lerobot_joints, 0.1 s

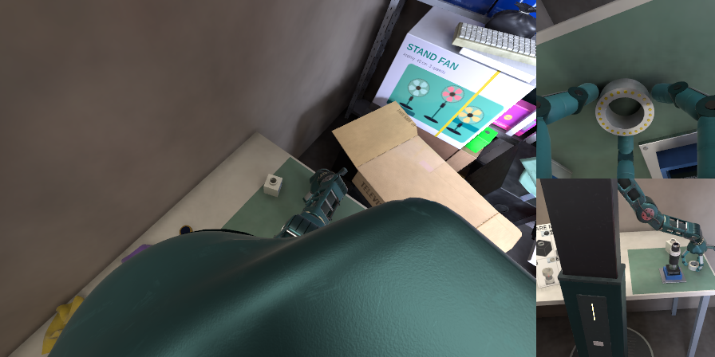R joints 71 26 41 36 -38 122, 269 -431 19, 0 0 -100, -80 60 0, 63, tips 0 -41 152, 34 20 152, -34 20 152. Torso joints 839. Base. Camera 80 -39 915, 37 -28 -89, -61 -79 0
{"j1.pos": 71.3, "j2.pos": 26.3, "j3.pos": 41.0, "j4.pos": 36.0, "j5.pos": -38.5, "j6.pos": 122.4, "grip.pos": 43, "thumb_x.pos": 0.0, "thumb_y.pos": -40.8, "thumb_z.pos": 151.9, "index_x.pos": 34.1, "index_y.pos": 19.7, "index_z.pos": 151.9, "middle_x.pos": -34.2, "middle_y.pos": 19.8, "middle_z.pos": 151.7, "t1.pos": 839.4, "forward.pos": 0.0, "left.pos": 0.0, "turn_left.pos": 0.0}

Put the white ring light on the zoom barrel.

{"j1.pos": 71.3, "j2.pos": 26.2, "j3.pos": 41.3, "j4.pos": 35.9, "j5.pos": -38.6, "j6.pos": 122.5, "grip.pos": 43, "thumb_x.pos": 0.0, "thumb_y.pos": -39.8, "thumb_z.pos": 152.9, "index_x.pos": 33.1, "index_y.pos": 18.7, "index_z.pos": 152.9, "middle_x.pos": -33.2, "middle_y.pos": 19.8, "middle_z.pos": 152.7, "t1.pos": 839.4, "forward.pos": 0.0, "left.pos": 0.0, "turn_left.pos": 0.0}
